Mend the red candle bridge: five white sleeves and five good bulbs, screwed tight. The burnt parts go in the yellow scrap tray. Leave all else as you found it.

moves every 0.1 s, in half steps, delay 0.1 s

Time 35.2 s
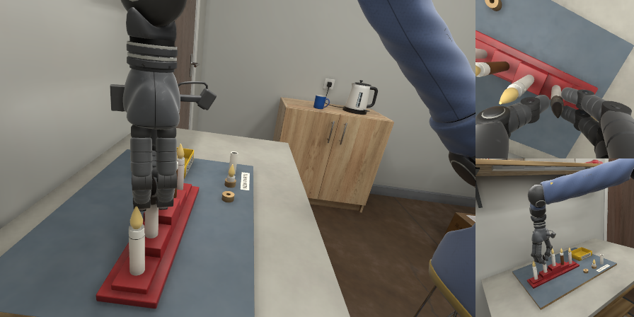C522 R475559341500600500532500405014t500482675i515518677m485518677e562457414

R501498497t500506499i500496499m500496499
Rt500513495i500490497m500490497
R501496497t500517493i500487495m500487495
hold
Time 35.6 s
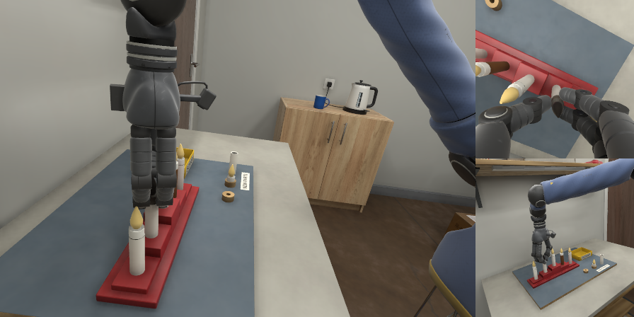C522 R475559342500600500532500405007t500485674i515515676m485514676e562458414

Rt500516493i500488496m500489496
Rt500516493
R502496499
Ri500487495m500488496
R501498497500498500500t500516493
R501500497500484500500
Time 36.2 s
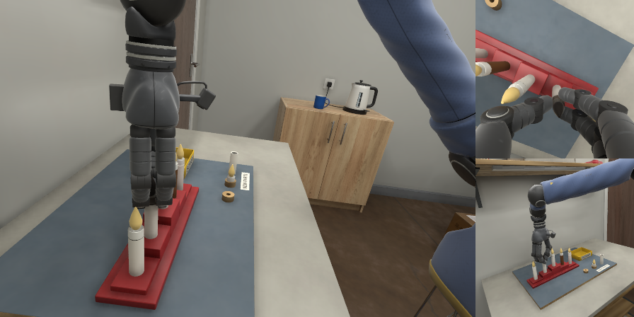C522 R475559341500600500533500406005t500486675i515515677m485514676e562458414

R501502497500466500500
R501502497500436500500
R500502496501408502500e520476470
R501500495501398502500
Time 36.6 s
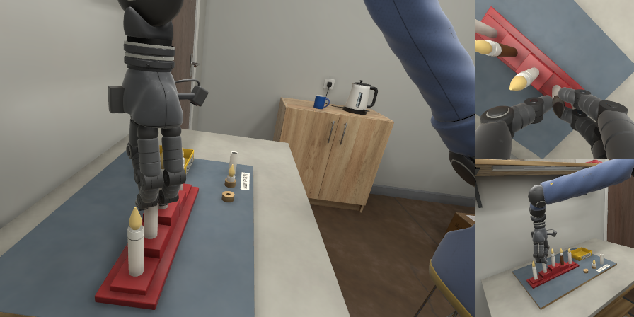C522 R474559341500600500571500430005t500487675i515515676m485514676e565454410

R502500496500396500500
R502500496500394500500
R504498495501396502500e528476465
R505498497500396500500
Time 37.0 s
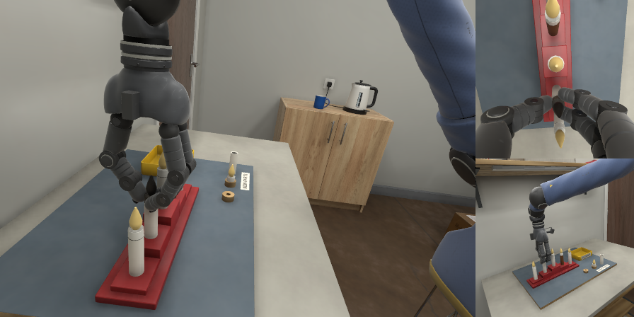C522 R474558340500600500600500502005t500486675i515514676m485514676e571448403

R505500497500396500500
R505500497498400501500
R503500498498408501500t500514494i500489496m500490496e513490483
R504500500498436501500t500506498i500495499m500496499e500500496
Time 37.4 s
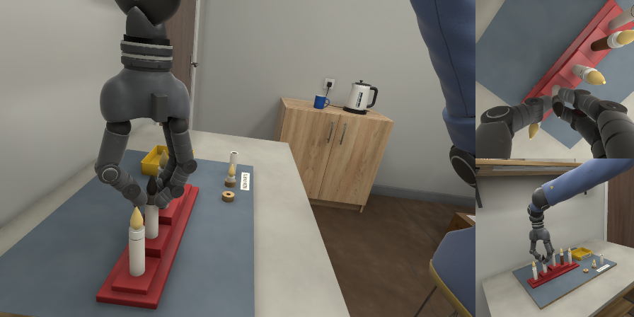C522 R474558339500600500571500570005t500486675i515514676m485514676e577444398

R503500501500472500500t500499500i500501500m500501500e491506505
R503500501500488500500t500498500i500502500m500502500
Rt500498500i500503500m500503500e486512508
R500500500501536502500t500498500i500503500m500503500
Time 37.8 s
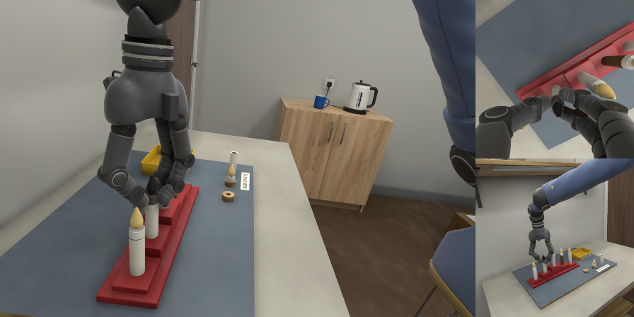C522 R475558340500600500560500580010t500483675i515516677m485516677e576444399

R498500501501584502500
R500498500500608500500t500500499i500501500
R500496500500614500500
R503498501502612499500
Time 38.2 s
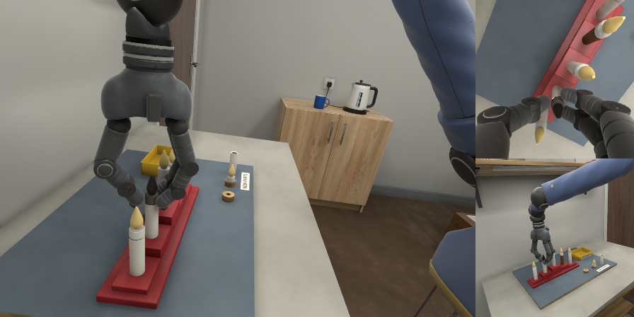C522 R474559340500600499598501518013t500483675i515518677m485519677e569450407

R503498501502608499500e466534517
R503496501502608499500
R504498500502608499500t500496502i500503501m500502501
R504498500500606500500t500500502m500498501e469534518
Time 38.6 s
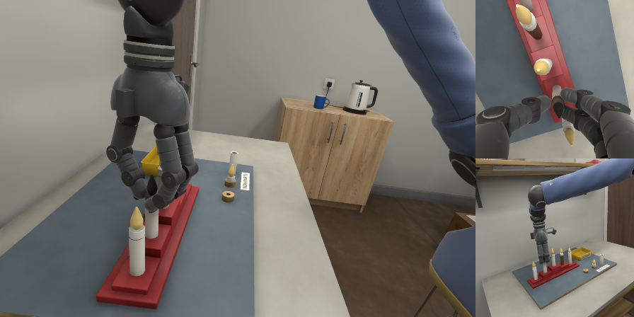C522 R475559341500600500579500439014t500482675i515518677m485519677e562457413

R503498501500602500500
R504496500502582499500t500504501m500496501
R503498498502542499500t500505500m500496500
R502498496500512500500t500505500m500495500
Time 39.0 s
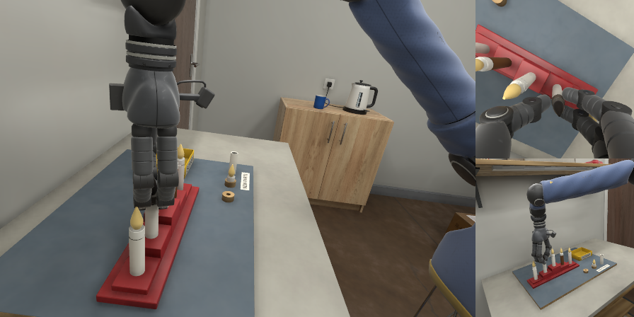C522 R475559341500600500533500406011t500484677i515520678m485516678e558462416

Rt500501500m500494500
R503498498m500498500
R502500496500478500500t500508497i500496499m500495498e509488483
R500500496500436500500t500514494i500492497m500492495
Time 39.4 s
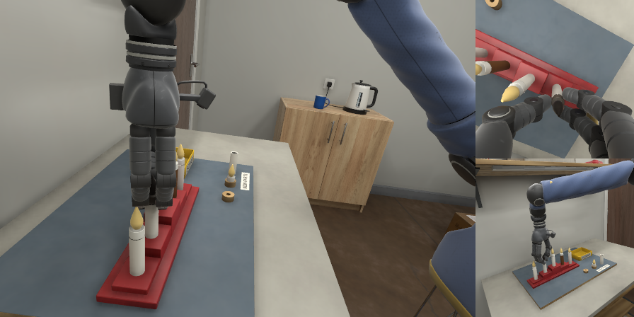C522 R475559341500600500538500408009t500485677i515520678m485513678e559460415

R500498496500406500500t500511495i500494498m500494497e523472468
R500496496500396500500t500508497
R501496495500394500500t500509496i500494498
R501496495498394501500t500510496i500492498m500493498
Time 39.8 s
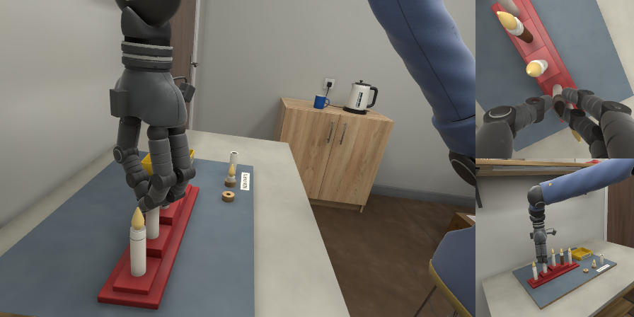C522 R474559340501600500592499460006t500487676i515519677m485512677e565454409

R501496495499392503500
R502498496499390503500m500493497e528472465
R504496495498390501500t500510496m500493497
R504498495498390501500
